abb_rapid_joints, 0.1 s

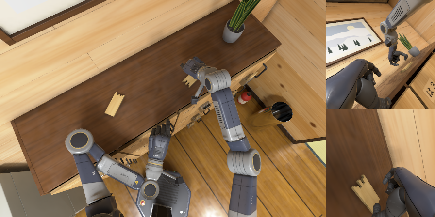R joints -5 90 -50 33 55 -66 -42, 737 25 1317, 42 -21 -88, 44 90 -1, 34, tips 16 13 109, 15 80 111, 6 44 74, -10 40 66, -21 39 59. L joints 34 84 -107 138 -17 -106 94, 458 97 1321, 82 2 -58, -58 3 -81, 38, tips 15 -10 124, 15 -83 125, 6 -43 74, -10 -40 66, -21 -40 59. Torso joints 785. Camera 326 88 2035, 28 5 -96, 21 -98 1
T_ROB_R: MoveAbsJ [-5.2,90.3,-49.9,32.7,55.4,-65.8,-42.3], vmax, fine, tool0;
T_ROB_R: g_MoveTo 33.6;
T_ROB_R: Set_thumb [15.5,13.3,109.2];
T_ROB_R: Set_index [15.2,80.2,110.6];
T_ROB_R: Set_middle [6.4,43.7,73.8];
T_ROB_R: Set_ring [-9.8,40.2,65.9];
T_ROB_R: Set_little [-21.1,39.2,59.1];
T_ROB_L: MoveAbsJ [33.8,83.9,-106.9,137.5,-16.7,-105.8,94.5], vmax, fine, tool0;
T_ROB_L: g_MoveTo 38.3;
T_ROB_L: Set_thumb [14.6,-9.8,124.1];
T_ROB_L: Set_index [15.0,-82.9,125.2];
T_ROB_L: Set_middle [6.2,-43.5,73.9];
T_ROB_L: Set_ring [-10.2,-40.4,66.0];
T_ROB_L: Set_little [-21.3,-39.5,59.0];
Set_torso [784.7];

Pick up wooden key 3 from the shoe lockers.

T_ROB_R: MoveAbsJ [-5.4,91.0,-48.8,30.4,56.9,-65.2,-46.4], vmax, fine, tool0;
T_ROB_R: g_MoveTo 33.8;
T_ROB_R: Set_thumb [15.6,13.8,109.5];
T_ROB_R: Set_index [15.2,80.1,110.6];
T_ROB_R: Set_middle [6.4,43.9,73.7];
T_ROB_R: Set_ring [-9.9,39.9,65.6];
T_ROB_R: Set_little [-20.7,39.3,59.3];
T_ROB_L: MoveAbsJ [33.8,83.9,-106.8,137.6,-16.6,-105.9,94.4], vmax, fine, tool0;
T_ROB_L: g_MoveTo 37.9;
T_ROB_L: Set_thumb [14.4,-10.1,124.1];
T_ROB_L: Set_index [15.0,-83.0,125.2];
T_ROB_L: Set_middle [6.2,-43.3,73.2];
T_ROB_L: Set_ring [-10.3,-40.4,65.6];
T_ROB_L: Set_little [-21.0,-39.6,59.0];
